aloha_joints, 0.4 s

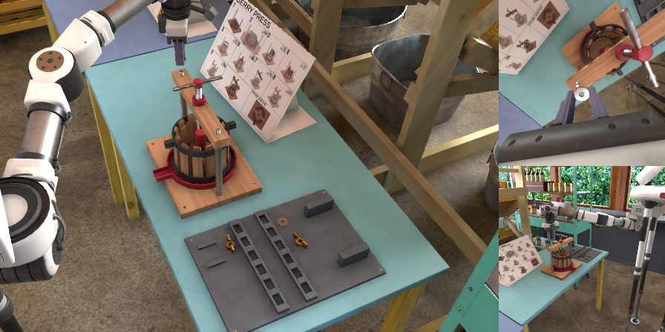R joints -72 104 88 48 81 101 46, 688 495 301, 0 -1 -100, -38 -93 1, 26. Torso joints 676. Base. Camera 339 -625 1135, 31 61 -73, 91 -42 3
[-1.265, 1.809, 1.536, 0.831, 1.406, 1.758, 0.803, 0.24, 0.676, 0.000, 0.000, 0.000]

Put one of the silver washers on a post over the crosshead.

[-1.263, 1.761, 1.561, 0.825, 1.434, 1.704, 0.818, 0.23, 0.676, 0.000, 0.000, 0.000]
